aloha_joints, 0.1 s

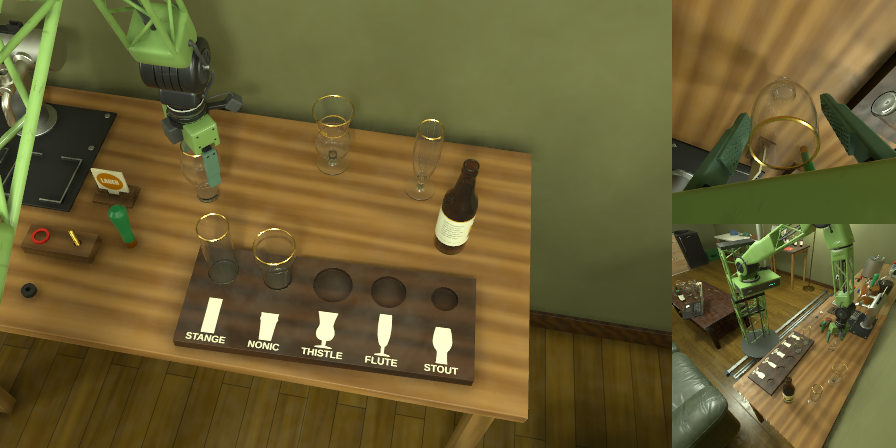R joints -18 56 104 0 20 43, 819 247 99, 0 0 -100, -43 -90 0, 90. Torso joints 816. Camera 246 -319 1049, 50 25 -83, 46 -89 1
[-0.314, 0.986, 1.813, 0.004, 0.347, 0.756, 0.87, 0.816]

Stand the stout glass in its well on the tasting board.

[-0.314, 1.003, 1.811, 0.003, 0.329, 0.756, 0.87, 0.816]
